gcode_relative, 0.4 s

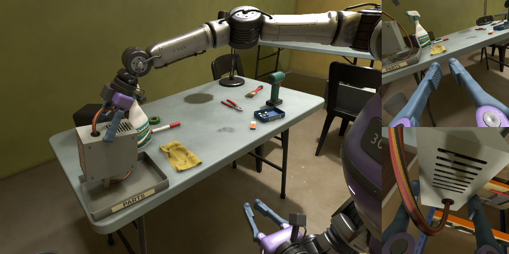R 794 -238 229, 57 16 -81, -46 88 -15, 85. L 421 -34 68, 26 -96 3, -96 -26 0, 14. Camera 582 389 548, -5 -88 -48, -99 9 -7

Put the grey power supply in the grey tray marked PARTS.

T1 G91 G1 X-10.8 Y26.6 Z-8.4 A4.8 B2.5 C0.1 S75.9
